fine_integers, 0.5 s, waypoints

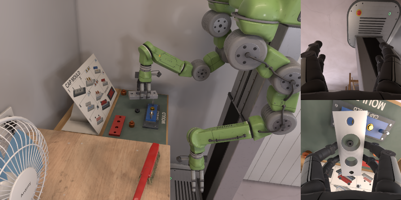R 399 -147 930, 1 0 -100, -27 96 0, 49, tips 18 -32 146, 18 33 146, -18 33 146, -18 -32 146. L 98 190 695, -17 0 -99, 0 -100 0, 126, tips 18 74 147, 18 -74 147, -18 -74 147, -18 74 147. Base. Camera 368 857 1520, -1 -85 -53, -99 -5 10
39904,-14676,92976,-4311,31040,57,4895,1841,-3220,14614,1842,3275,14644,-1842,3260,14649,-1842,-3243,14642,9804,18972,69529,-31276,13,2714,12610,1842,7400,14657,1842,-7407,14654,-1842,-7407,14654,-1842,7407,14654,0,0,0

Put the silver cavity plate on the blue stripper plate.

34727,-12318,91258,-19426,24676,21,3396,1840,55,13318,1842,-1531,12347,-1842,-1543,12352,-1842,1500,12370,9805,18966,69537,-31277,12,2695,12610,1842,7401,14657,1842,-7408,14653,-1842,-7408,14653,-1842,7408,14653,5,0,-1
